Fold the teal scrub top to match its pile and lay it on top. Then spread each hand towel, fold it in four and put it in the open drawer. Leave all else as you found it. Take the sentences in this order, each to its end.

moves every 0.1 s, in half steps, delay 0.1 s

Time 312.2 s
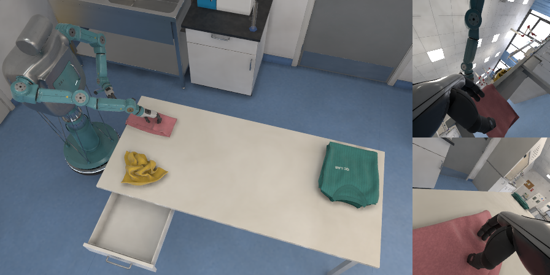C559 R400959561502600500600498504043t516517624i521574625m504575625e308884551 L327974607546563437463578551050t515486624i521421625m504420625e296913704

L492460502506500507500
L492460502507500504500
L496458501507500504500
L498466500505502505500
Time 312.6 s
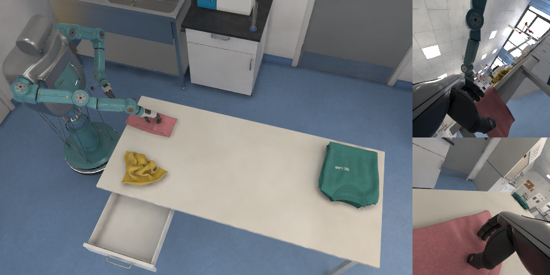C559 R400959561502600500600498504043t516517624i521574625m504575625e308884551 L325965608543568441460573555050t515486624i521421625m504420625e295908709

hold
L500496500500500500500
hold
hold
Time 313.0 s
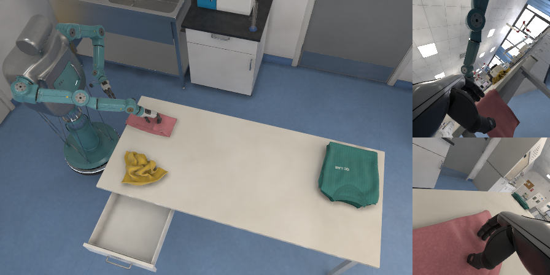C559 R400959561502600500600498504043t516517624i521574625m504575625e308884551 L325962608541570441459572556050t515486624i521421625m504420625e296907711

hold
hold
hold
hold
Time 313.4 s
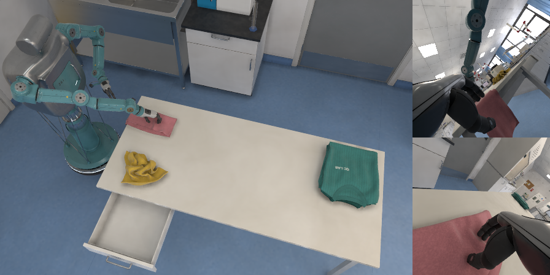C559 R400959561502600500600498504043t516517624i521574625m504575625e308884551 L325962608542570441459572556050t515486624i521421625m504420625e296907711

hold
hold
hold
hold
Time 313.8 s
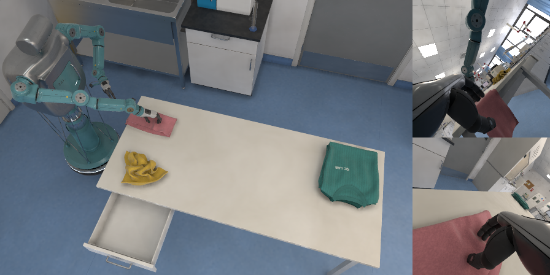C559 R400959561502600500600498504043t516517624i521574625m504575625e308884551 L325962608542570441459572556050t515486624i521421625m504420625e296907711

L502488510500500498500
Rt500499500i500501500m500501500 L504476519498502499500
Rt500496500i500506500m500505500 L507472523495502497500
Rt500492500i500510500m500509500 L507472523495502497500
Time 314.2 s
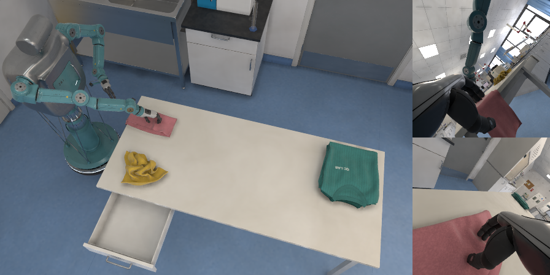C559 R400959561502600500600498504043t516517624i521575625m504575625e308884551 L326959610542569440460573556050t515486624i521421625m504420625e296903714

Rt500492500i500510500m500509500 L507472523497502497500
Rt499493500i501508500m500507500 L507470523497504497500
Rt499494500m500505500 L507472523495504497500
L507474521
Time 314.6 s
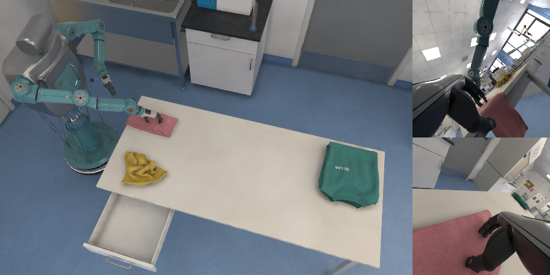C559 R400959561502600500600498504060t515510624i521585625m504584625e308884551 L327953614542566438463575555050t515486624i521421625m504420625e297898717

L505484513498500499500
Ri500501500
L500500500
Rm500501501
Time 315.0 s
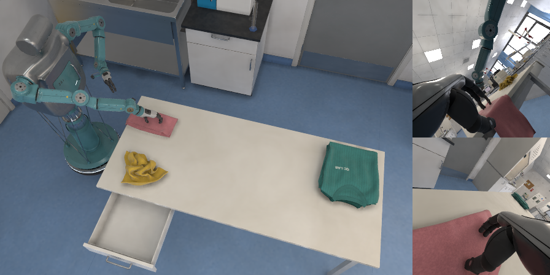C559 R400959561502600500600498504064t515508625i522587625m504587625e308884551 L328950617542565437464576554050t515486624i521421625m504420625e298895719

Rt500502500i499498500m500499500
Rt501507500i499495500m500497500
Rt501511500i500492500m500496500 L500500500 B506500500
Rm500496500 B519500500
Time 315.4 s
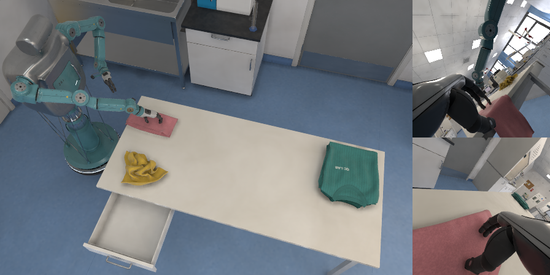C559 R400959561502600500600498504059t515510625i521584625m504585625e309884551 L328950617543565437464576554050t515486624i521421625m504420625e299895719

Ri500496500m500496500 B534500500
Ri500497500m500496500 B546500500
B553500500
Rm500497500 B554500500
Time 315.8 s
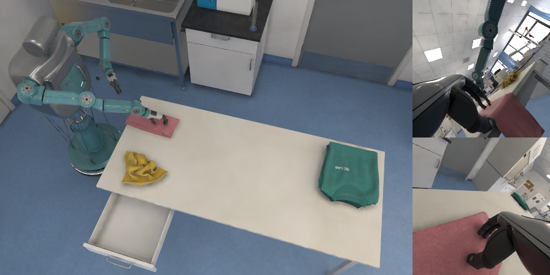C559 R412959558502600500600498504047t516517625i521578625m504580625e321885548 L340950614543565437464576554050t515486624i521421625m504420625e310895715

B547500501
B536500501
Rm500499500 B520500500
Rt499502500
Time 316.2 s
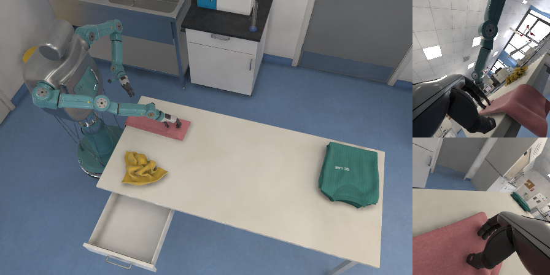C559 R434959552502600500600498504045t516516625i521576625m504577625e343884541 L362950607542565437464576554050t515486624i521421625m504420625e332895709

hold
hold
Ri500499500m500499500
hold
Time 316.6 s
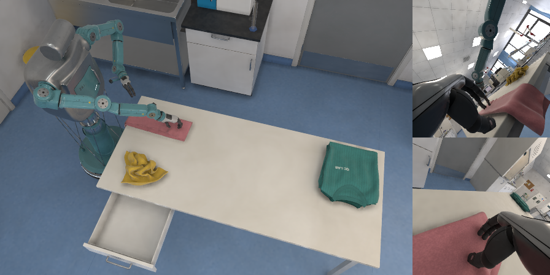C559 R433959552503600500600497504043t515519625i521577625m504577625e342884541 L361949607543565437464576554050t515486624i521421625m504420625e331895709

hold
hold
Ri500499500
hold
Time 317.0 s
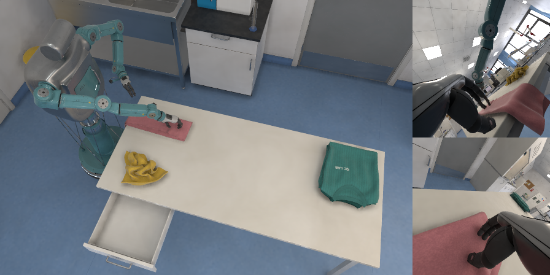C559 R434959551502600500600498504043t515518625i521576625m504576625e342884541 L362950607543565437464576554050t515486624i521421625m504420625e331895709

hold
R500500500t500501500
hold
hold
